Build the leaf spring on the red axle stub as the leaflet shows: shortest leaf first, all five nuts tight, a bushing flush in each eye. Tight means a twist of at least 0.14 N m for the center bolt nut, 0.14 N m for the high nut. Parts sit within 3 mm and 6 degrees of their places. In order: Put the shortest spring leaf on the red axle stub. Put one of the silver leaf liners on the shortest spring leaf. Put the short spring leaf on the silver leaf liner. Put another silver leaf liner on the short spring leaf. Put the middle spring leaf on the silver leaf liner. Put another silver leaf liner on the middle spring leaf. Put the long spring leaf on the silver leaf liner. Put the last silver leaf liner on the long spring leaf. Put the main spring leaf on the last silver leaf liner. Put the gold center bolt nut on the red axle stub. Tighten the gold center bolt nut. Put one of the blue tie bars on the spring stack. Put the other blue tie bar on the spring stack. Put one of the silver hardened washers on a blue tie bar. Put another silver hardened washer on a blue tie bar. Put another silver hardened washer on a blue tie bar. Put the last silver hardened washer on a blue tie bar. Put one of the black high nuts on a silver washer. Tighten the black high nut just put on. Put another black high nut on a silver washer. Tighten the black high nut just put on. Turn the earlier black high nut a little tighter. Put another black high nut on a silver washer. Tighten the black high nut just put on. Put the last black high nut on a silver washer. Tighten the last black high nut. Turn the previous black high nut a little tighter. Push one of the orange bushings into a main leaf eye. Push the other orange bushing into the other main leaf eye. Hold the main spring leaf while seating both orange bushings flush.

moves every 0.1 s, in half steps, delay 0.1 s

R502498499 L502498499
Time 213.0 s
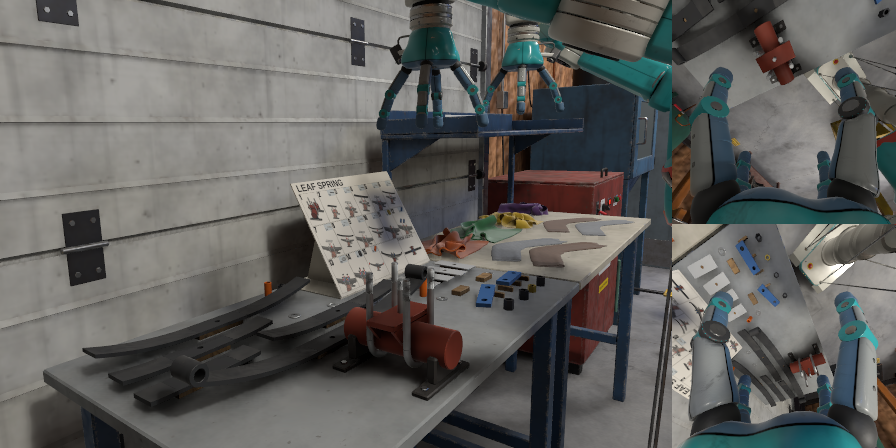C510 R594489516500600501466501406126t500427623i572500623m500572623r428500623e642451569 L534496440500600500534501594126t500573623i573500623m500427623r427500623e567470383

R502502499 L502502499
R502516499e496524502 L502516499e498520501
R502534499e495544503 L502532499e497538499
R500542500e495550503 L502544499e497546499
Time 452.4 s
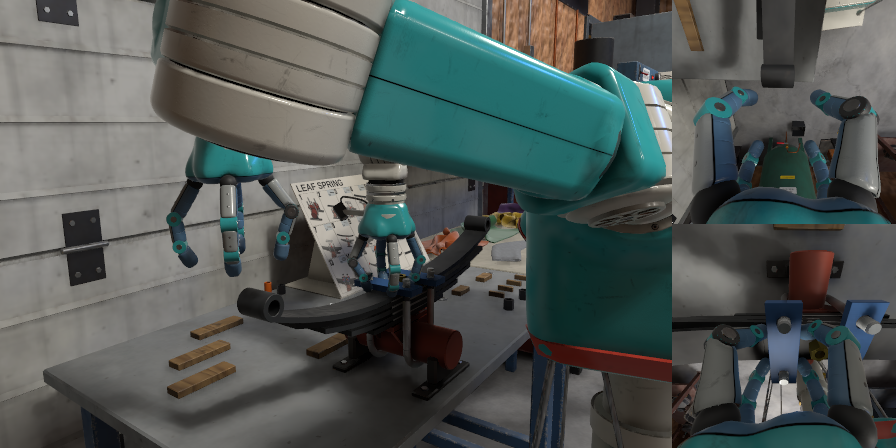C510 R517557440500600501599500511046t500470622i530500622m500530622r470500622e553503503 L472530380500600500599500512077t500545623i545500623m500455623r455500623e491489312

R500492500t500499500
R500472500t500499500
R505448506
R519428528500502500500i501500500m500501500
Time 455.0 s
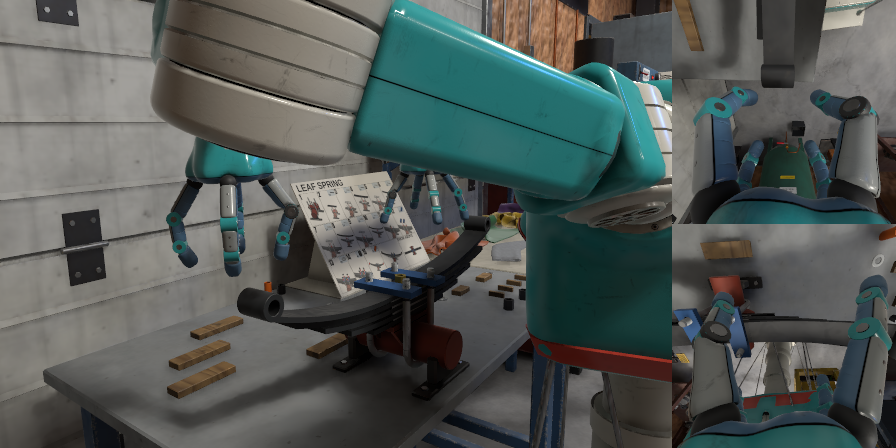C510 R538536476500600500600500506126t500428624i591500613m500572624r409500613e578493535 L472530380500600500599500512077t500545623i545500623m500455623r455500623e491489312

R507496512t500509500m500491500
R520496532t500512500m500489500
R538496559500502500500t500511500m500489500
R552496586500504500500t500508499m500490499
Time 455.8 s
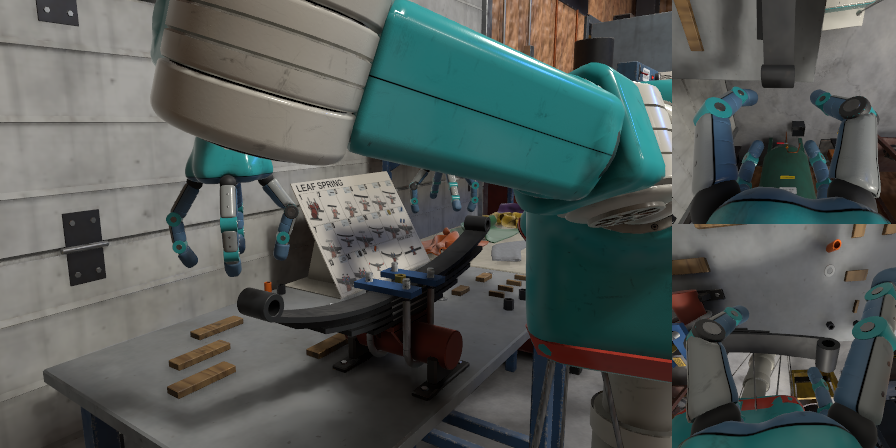C510 R553536504500600500600500502092t500445623i597500608m500550623r404500609e605494549 L472530380500600500599500512077t500545623i545500623m500455623r455500623e491489312

R564496605t500508500m500489494
R564496605500504500500t500508500m500488490
R562506603t500508499m500488490
R561520602502504499500t500507496m500488493
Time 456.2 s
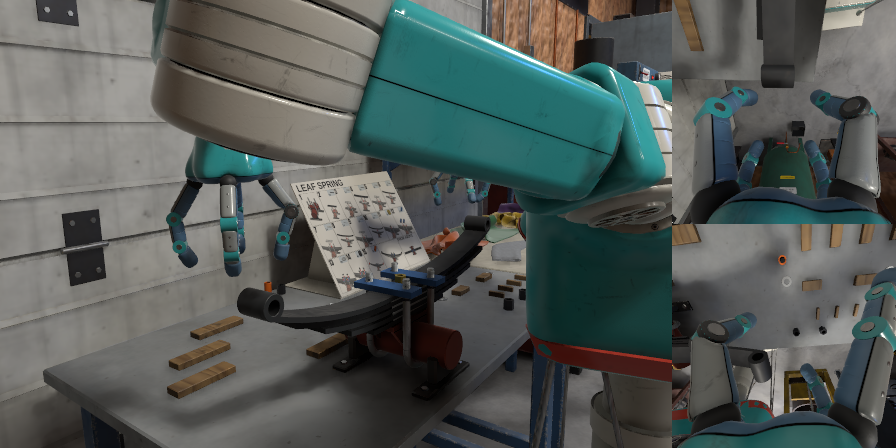C510 R567536527500600499600500500067t500455623i596500608m500535616r404500609e632492552 L472530380500600500599500512077t500545623i545500623m500455623r455500623e491489312

R556542596t500509493m500496497
R552560586503504500500t500511490m500497499
R550572580t500512492m500497500
R548576579500504500500t500509495
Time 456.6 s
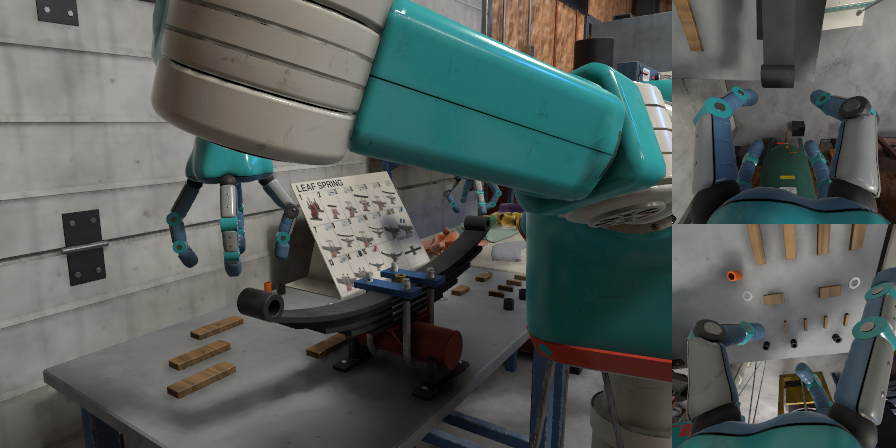C510 R579548548500600500600500497047t500467615i596500608m500528611r404500609e650489547 L472530380500600500599500512077t500545623i545500623m500455623r455500623e491489312

R547578577500504500500t500502501i499500501m500496498
R547580577t500501501i497500502m500489495r504500503
R547578577503504500500t500499499i499500500m500501500r499500500
R547578577t500501498i501500499m500503502
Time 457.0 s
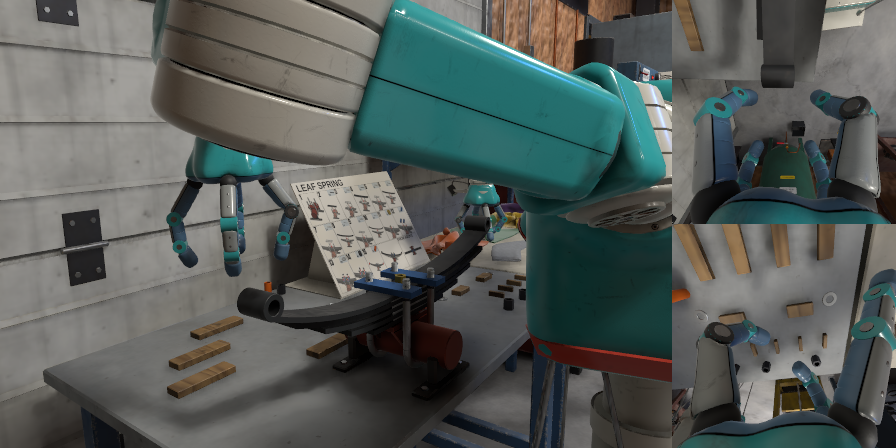C510 R591568568500600500600500494034t500472613i594500610m500520609r406500610e656492546 L472530380500600500599500512077t500545623i545500623m500455623r455500623e491489312

R543570568500502500500t500502498
R537560557500504500500e491520507
R529544544m500501500
R516526528t500501500
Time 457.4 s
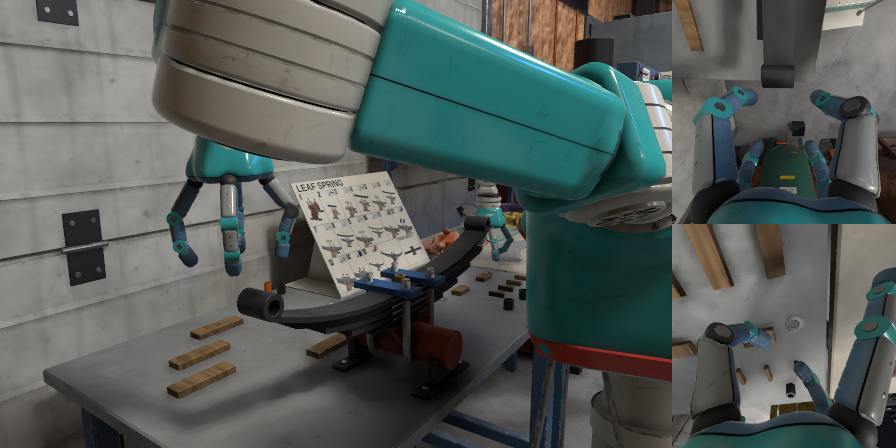C510 R598581580500600499600500492037t500474611i597500608m500525611r404500608e655496547 L472529380500600500599500512077t500545623i545500623m500455623r455500623e491489312

R510512513 L502498499
hold
R500496500
R500496500
hold
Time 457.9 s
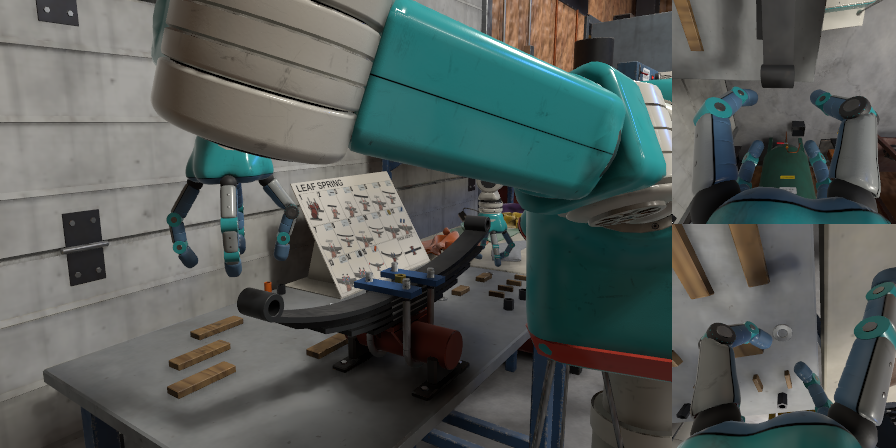C510 R600584583500600500600500491037t500475611i596500608m500525611r404500608e654498548 L472530380500600500599500512077t500545623i545500623m500455623r455500623e491489312

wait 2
R502510499
R502522499
R502530499
R503530498
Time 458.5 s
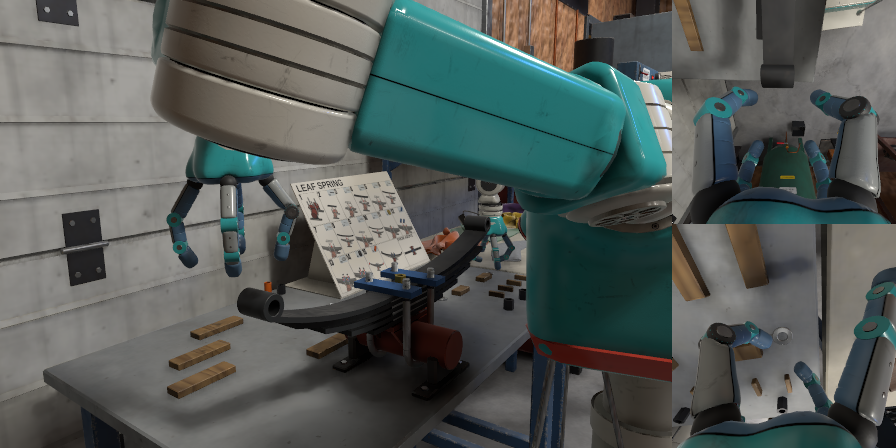C510 R600587583500600500600500492037t500475611i596500608m500525611r404500608e654499548 L472530380500600500599500512077t500545623i545500623m500455623r455500623e491489312

R503524498
R502514499
R500504500
hold
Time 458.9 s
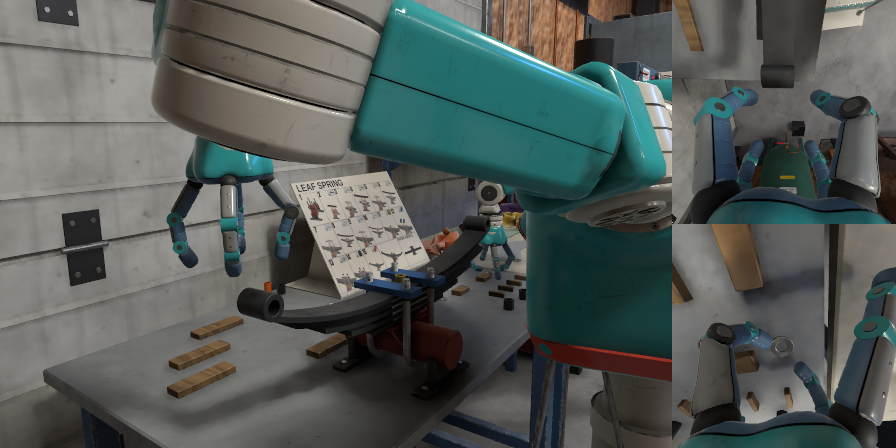C510 R600593582500600500600500491037t500475611i596500608m500525611r404500608e652502549 L472530380500600500599500512077t500545623i545500623m500455623r455500623e491489312

hold
R502498499
R502502499
R502504499
R500506500
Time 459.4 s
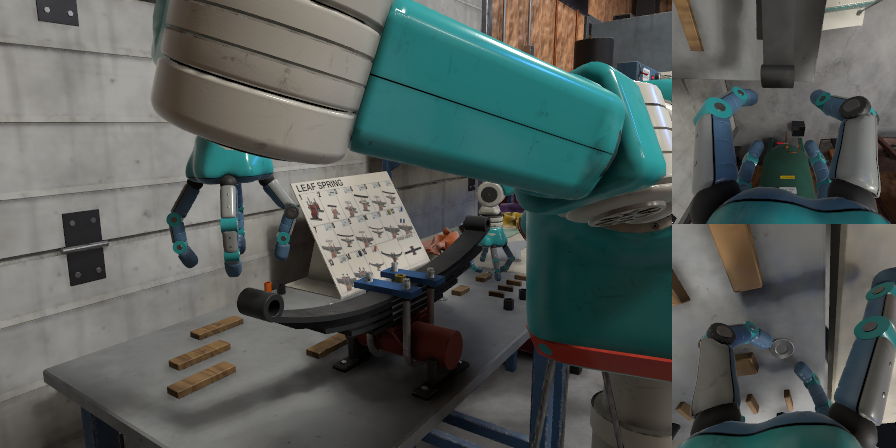C510 R600594582500600500600500491037t500475611i596500608m500525611r404500608e652503549 L472530380500600500599500512077t500545623i545500623m500455623r455500623e491489312

R500508500
R502508499
R502496499
hold
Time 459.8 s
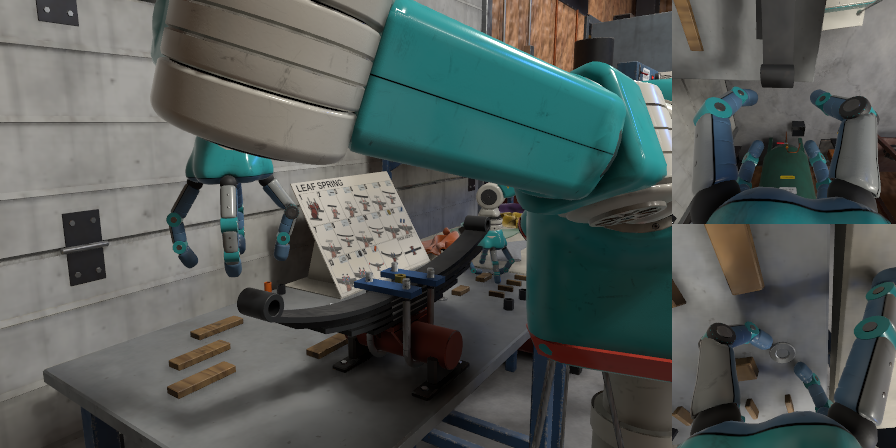C510 R600595583500600500600500491036t500475610i596500608m500525610r404500608e652504549 L472530379500600500599500512077t500545623i545500623m500455623r455500623e491489312

hold
hold
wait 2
Rt500504500m500495500
R503498500
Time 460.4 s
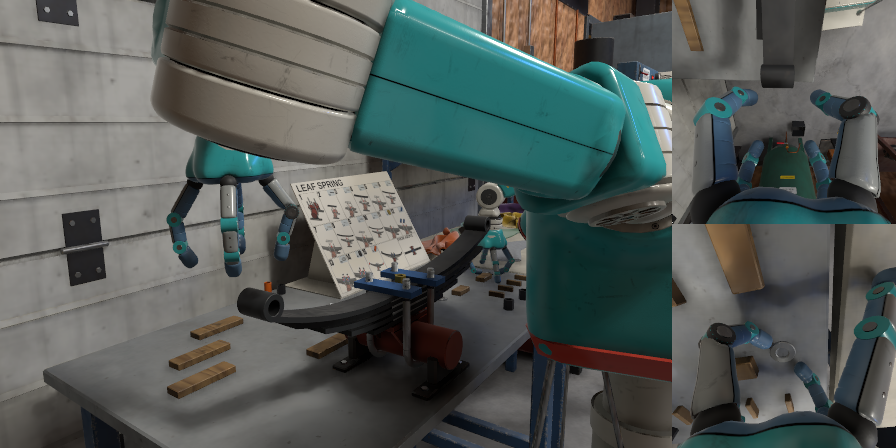C510 R600595582500600500600500491035t500476611i596500608m500524611r404500608e652504549 L472530380500600500599500512077t500545623i545500623m500455623r455500623e491489312

Rt500504500
R502500499t500503500m500495500
Rt500503501
Rt500503501m500496501
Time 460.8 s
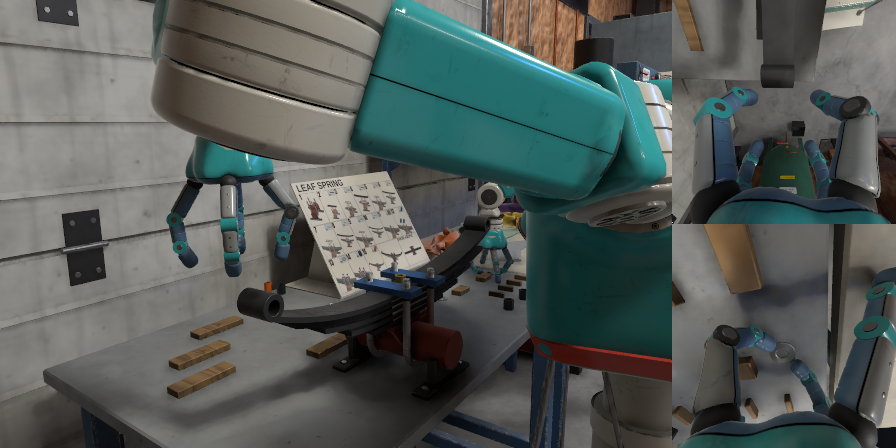C510 R600595582500600500600500491026t500480610i596500608m500519611r404500608e652504549 L472530380500600500599500512077t500545623i545500623m500455623r455500623e491489312

Rt500503501m500496501
Rt500499500m500499500
Rt500501498i497500502m500496497r503500502
Rt500502497i495500504m500495496r505500504
Rt500504498i495500504m500495497r505500504
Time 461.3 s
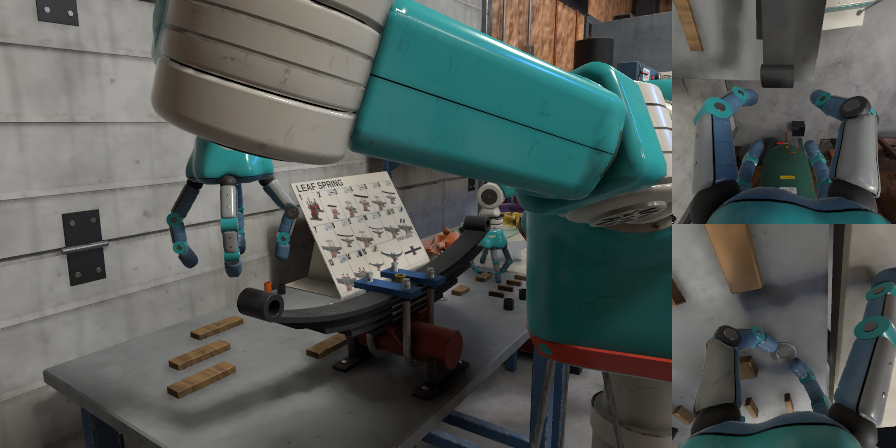C510 R600595582500600500600500491023t500481611i596500609m500517611r404500609e652504549 L472530380500600500599500512077t500545623i545500623m500455623r455500623e491489312

R500498500i495500504m500495498r505500504
Ri495500504r505500504
R502496499t500503499i495500504r505500504
R502488499
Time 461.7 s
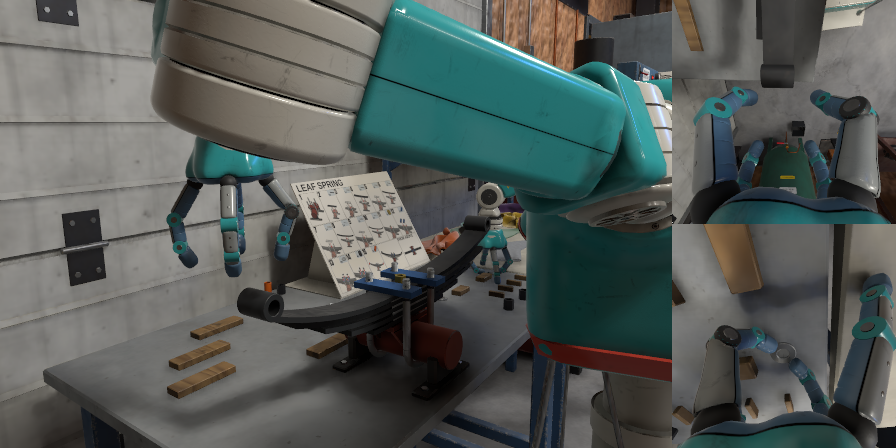C510 R600595582500600500600500491022t500482611i591500612m500517611r409500612e652504549 L472530380500600500599500512077t500545623i545500623m500455623r455500623e491489312

R498478497i495500504r505500504
R492462486500496500500i494500504r506500504
R484446469500488500500i494500504r506500504
R472432444500478500500
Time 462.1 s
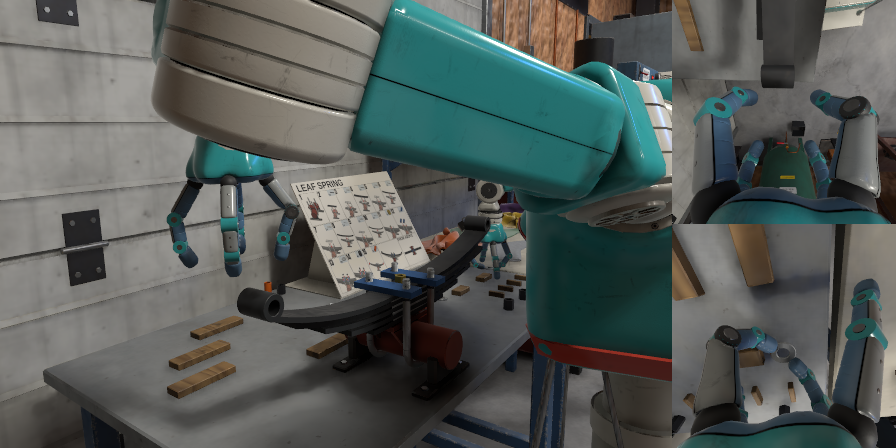C510 R599589580500600500600500494022t500481611i586500617m500517611r414500617e653501548 L472530380500600500599500512077t500545623i545500623m500455623r455500623e491489312

R460424422500470500500i496500502r504500502
R454420414500468500500
R454420414498468501500
R454420412498466501500i498500501r502500501
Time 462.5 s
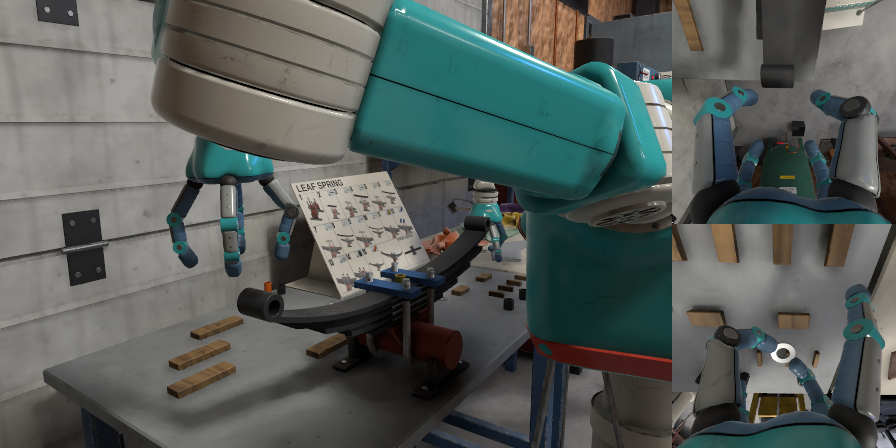C510 R590573563500600500599500516022t500481611i581500619m500517611r419500619e655494547 L472530380500600500599500512077t500545623i545500623m500455623r455500623e491489312

R456420410499466498500
R454420412499466498500
R454422412498466501500
R454422412498466501500
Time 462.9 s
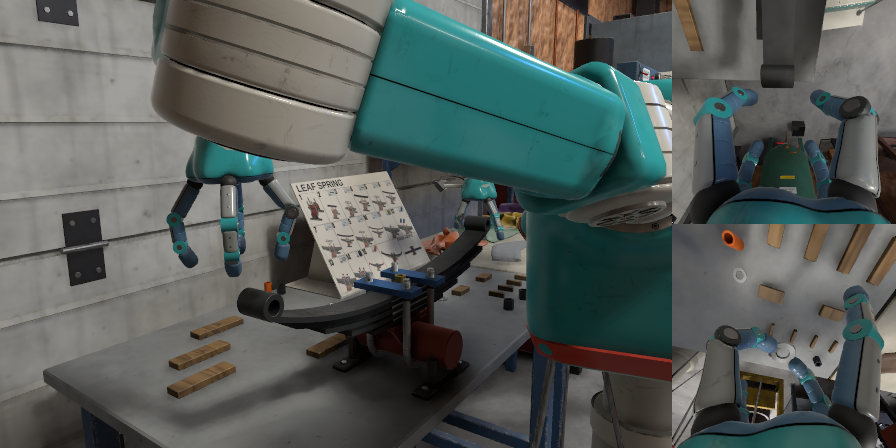C510 R579554541500600500589500545022t500481611i579500620m500517611r420500620e650491548 L472530380500600500599500512077t500545623i545500623m500455623r455500623e491489312

R453426410499466498500e439504519
R451434404499466498500e419506520
R447446399498466501500e400508514
R445464393498466501500
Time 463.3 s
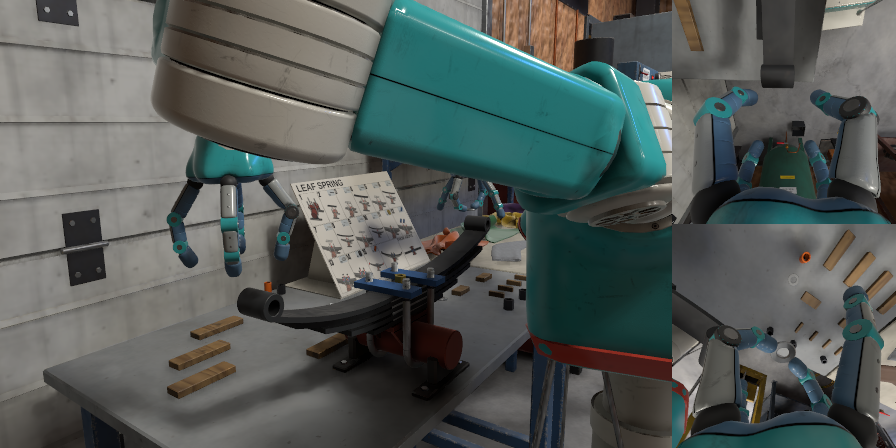C510 R569541523500600500577500564022t500481611i579500620m500517611r420500620e639492551 L472530380500600500599500512077t500545623i545500623m500455623r455500623e491489312

R445482390499466498500
R443494387499466498500
R441502389498468501500
R444510389498468501500
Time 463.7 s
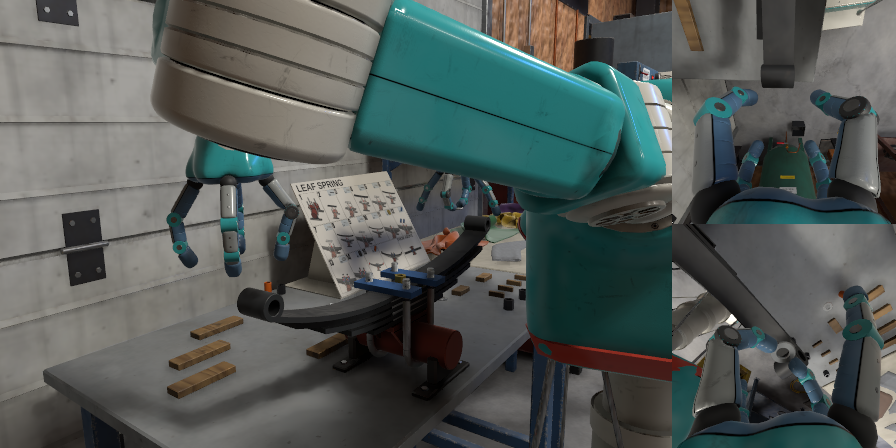C510 R555538496501600500555499584022t500481611i579500620m500517611r420500620e603497549 L472530380500600500599500512077t500545623i545500623m500455623r455500623e491489312

R446512388498466501500
R444514389498466501500e383506437
R444516389498466501500e394504428
R444516389498466501500e401510418 Le498504501
